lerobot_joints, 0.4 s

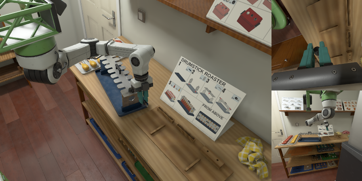R joints -38 71 84 113 -80 -92 31, 693 -172 1124, -5 -20 -98, 97 -23 0, 17. Torso joints 594. Base. Camera 180 -739 1905, 46 56 -68, 77 -63 0
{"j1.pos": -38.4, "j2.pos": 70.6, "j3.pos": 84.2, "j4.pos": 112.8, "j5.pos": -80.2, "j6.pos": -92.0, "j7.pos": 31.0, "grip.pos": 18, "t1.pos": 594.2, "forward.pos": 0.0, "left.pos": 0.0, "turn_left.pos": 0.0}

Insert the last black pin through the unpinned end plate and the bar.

{"j1.pos": -38.5, "j2.pos": 70.6, "j3.pos": 84.2, "j4.pos": 112.8, "j5.pos": -80.2, "j6.pos": -92.0, "j7.pos": 30.9, "grip.pos": 10, "t1.pos": 594.2, "forward.pos": 20.1, "left.pos": 79.2, "turn_left.pos": 0.0}
